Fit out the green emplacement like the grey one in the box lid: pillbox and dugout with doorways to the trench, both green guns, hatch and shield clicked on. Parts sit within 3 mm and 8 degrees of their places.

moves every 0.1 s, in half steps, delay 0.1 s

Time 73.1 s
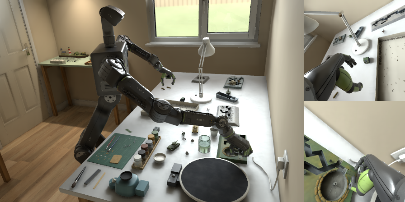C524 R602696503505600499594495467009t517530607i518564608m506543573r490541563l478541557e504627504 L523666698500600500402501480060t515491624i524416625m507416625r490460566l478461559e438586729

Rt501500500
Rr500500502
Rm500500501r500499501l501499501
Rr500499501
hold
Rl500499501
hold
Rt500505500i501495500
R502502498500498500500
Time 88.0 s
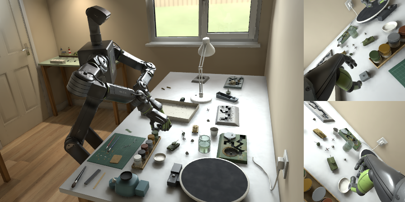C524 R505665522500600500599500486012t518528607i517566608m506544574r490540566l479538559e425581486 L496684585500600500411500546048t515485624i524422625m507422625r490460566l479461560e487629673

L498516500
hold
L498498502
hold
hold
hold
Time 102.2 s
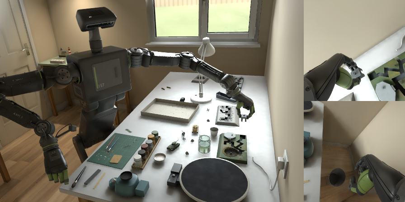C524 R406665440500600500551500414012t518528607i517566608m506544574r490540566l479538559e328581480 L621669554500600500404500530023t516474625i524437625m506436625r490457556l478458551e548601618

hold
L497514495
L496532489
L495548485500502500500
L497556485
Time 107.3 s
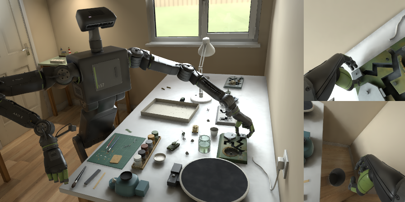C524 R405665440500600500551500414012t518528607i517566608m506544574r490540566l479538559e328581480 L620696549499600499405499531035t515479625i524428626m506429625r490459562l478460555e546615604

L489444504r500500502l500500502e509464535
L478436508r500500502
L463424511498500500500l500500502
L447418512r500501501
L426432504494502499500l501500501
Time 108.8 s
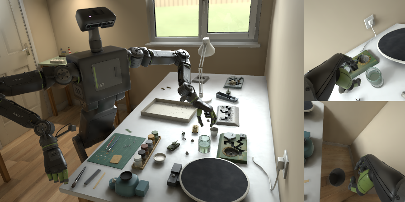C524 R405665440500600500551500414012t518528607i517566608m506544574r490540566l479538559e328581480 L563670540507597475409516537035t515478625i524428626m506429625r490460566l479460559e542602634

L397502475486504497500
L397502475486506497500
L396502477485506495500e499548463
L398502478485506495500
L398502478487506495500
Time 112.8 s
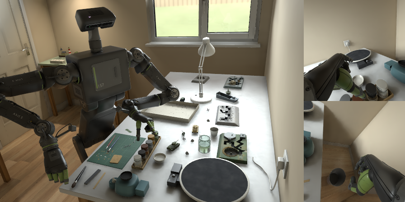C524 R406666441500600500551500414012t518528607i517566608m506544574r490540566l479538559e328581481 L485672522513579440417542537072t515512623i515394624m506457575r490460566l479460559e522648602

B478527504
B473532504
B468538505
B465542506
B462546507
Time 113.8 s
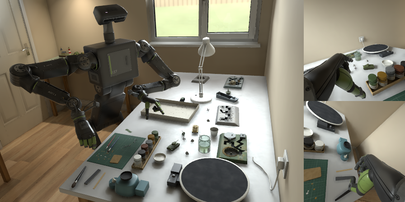C524 R421665499500600500555500417012t518528607i517566608m506544574r490540566l479538559e340581531 L496672583515578440416542533072t515512623i515394624m506457575r490460566l479460559e530648661

B459549507
B462546506
B465543506
B468538506
B472533505
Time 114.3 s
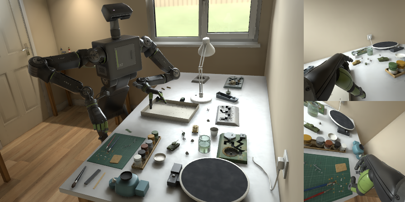C524 R428665530500600499557500418012t518528607i517566608m506544574r490540566l479538559e348581563 L501672616517578440415542531072t515512623i515394624m506457575r490460566l479460559e533648698

B478527504
L500500498 B483520503
B489513502
B495507501
B498504500
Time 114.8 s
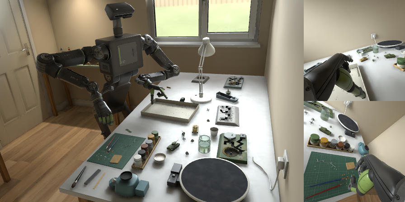C524 R431665548500600499558500419012t518528607i517566608m506544574r490540566l479538559e351581580 L504672635518578440415542530072t515512623i515394624m506457575r490460566l479460559e534648717

B498509501
B496518502
B493528503
B490536503
B488544504
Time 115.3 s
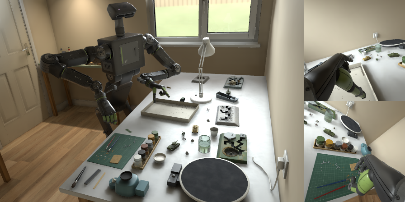C524 R437666555500600500559500419012t518528607i517566608m506544574r490540566l479538559e355581586 L509672643518579441414542530072t515512623i515394624m506457575r490460566l479460559e538648725

B487550505
B486554506
B485558506
B483562506
B483565506
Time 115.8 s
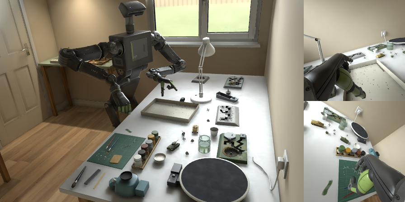C524 R453665579500600500560500420012t518528607i517566608m506544574r490540566l479538559e371581610 L523672668519579441414542528072t515512623i515394624m506457575r490460566l479460559e552648752

B482566507
B482566507
B483565507
B484562506
B485558506
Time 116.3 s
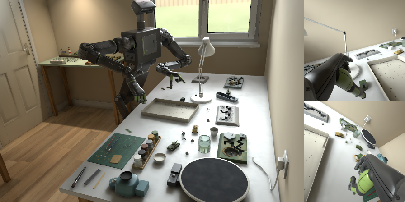C524 R474665612500600500562500422012t518528607i517566608m506544574r490540566l479538559e392581641 L542672703521578442413542526072t515512623i515394624m506457575r490460566l479460559e568648787

B486553505
B488548505
B489541504
B491534503
B493526502
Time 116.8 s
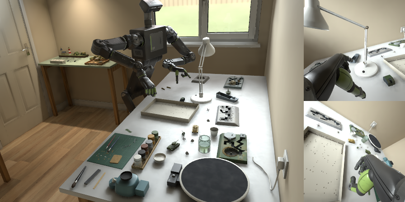C524 R490665639500600499564500423012t518528607i517566608m506544574r490540566l479538559e407581665 L556672731522578442413542524072t515512623i515394624m506457575r490460566l479460559e581648815

B496518502
B498509501
hold
hold
hold
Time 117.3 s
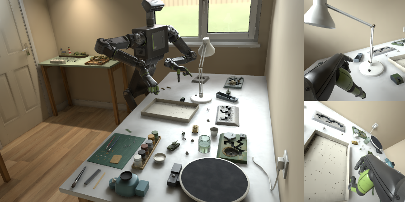C524 R495665646500600499564500423012t518528607i517566608m506544574r490540566l479538559e412581673 L560672739522578442412542524072t515512623i515394624m506457575r490460566l479460559e584648824

hold
hold
hold
hold
hold
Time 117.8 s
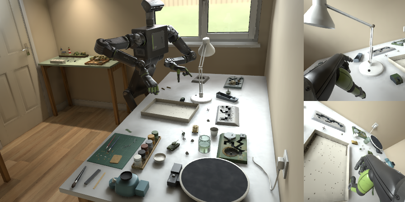C524 R495665646500600500564500423012t518528607i517566608m506544574r490540566l479538559e411581673 L560672738522579442412542524072t515512623i515394624m506457575r490460566l479460559e584648823

hold
hold
hold
hold
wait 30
L521506498t500494502i500506502
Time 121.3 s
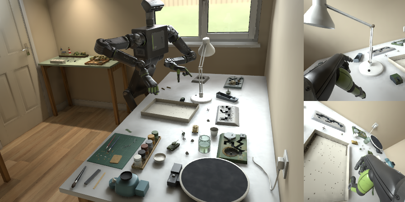C524 R494665646500600500564500423012t518528607i517566608m506544574r490540566l479538559e411581673 L560672738522579442412542524072t515512623i515394624m506457575r490460566l479460559e584648823

L544514494t500483502i500517502
L563520492t500485501
L577526491t500490500i500511500e534464523
L584528490t500493499i500509499e535460521
L584528490t500489500i500510500e529464518
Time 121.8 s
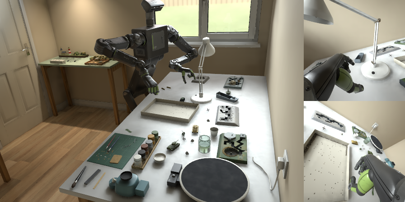C524 R494665646500600500564500423012t518528607i517566608m506544574r490540566l479538559e411581673 L573677736522579442412542524047t515496625i515411626m506457575r490460566l479460559e590642828

L584528490t500489500i500511500
L584526490500502500500t500489500i500511500
L586524489t500491500i500505500
L586522489500500502500t500502500l500501500e518476502
L580516487501500504500t500497499i500507499m500500499r500500499e519476496
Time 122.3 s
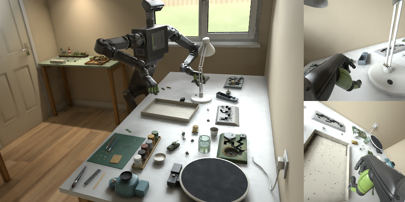C524 R494665646500600500564500423012t518528607i517566608m506544574r490540566l479538559e411581673 L596685732521579442413542525024t515481625i515427626m506457574r490460566l479460559e596634832

L574512488t500497500i500502500m500499500r500499500e515480495
L572508488501500504500t500494499i500504499m500499500e514482493
L572506488501500504500t500498500i500499500r500500501e512484490
L572504486501500504500e513484488
L570502485503500507500e513484484
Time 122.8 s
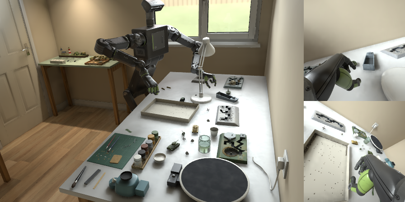C524 R495665646500600500564500423012t518528607i517566608m506544574r490540566l479538559e411581673 L617689728518580443411538525019t515477624i516430625m506456574r490459566l479461559e600629830

L570500485503498507500e512484482
L570500485501498506500i499500500e511486478
L570502485501500506500
L568502485503500507500
L555500489
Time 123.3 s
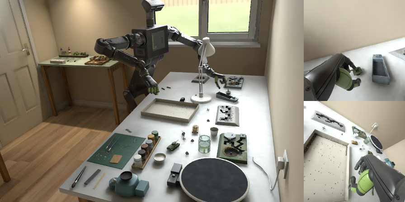C524 R495665646500600500564500423012t518528607i517566608m506544574r490540566l479538559e411581673 L637690723513582444409532525020t515478624i515429625m506456574r490460566l479461559e603625825

L538498491502500502500
L521498498
hold
hold
hold
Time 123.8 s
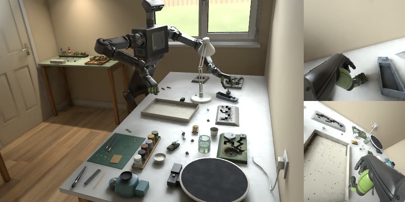C524 R495665646500600500564500423012t518528607i517566608m506544574r490540566l479538559e411581673 L646690721511583445408529526020t515478624i515429625m506456574r490460566l479461559e604623821

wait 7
L498498502
hold
hold
hold
L500502500501500506500
L501508496502498511500
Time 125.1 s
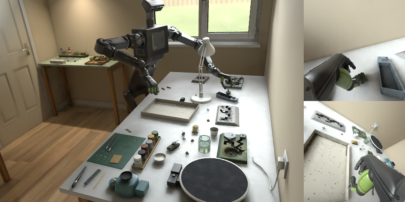C524 R495665646500600500564500423012t518528607i517566608m506544574r490540566l479538559e411581673 L646690721511583445408529526020t515478624i515429625m506456574r490460566l479461559e604624821

L503512495504498513500
L503512495504498513500
L503508495502498511500
L499508496502500509500
L500508498502500509500
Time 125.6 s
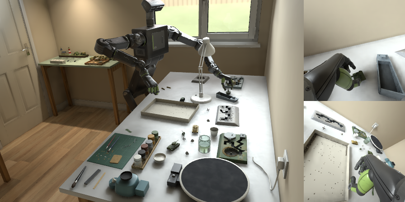C524 R495665646500600500564500423012t518528607i517566608m506544574r490540566l479538559e411581673 L646694719503585447405518525020t515478624i515429625m506456574r490460566l479461559e605622816

L500506498502500509500
L500508500503500507500
L500506498501500506500e503492484
Le504492489
L500500502
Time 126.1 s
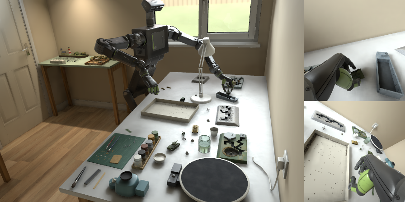C524 R495665646500600500564500423012t518528607i517566608m506544574r490540566l479538559e411581673 L646696718496586449404511525020t515478624i515429625m506456574r490460566l479461559e606620813

hold
hold
hold
Lt500495500i500504500
hold
Li500505500
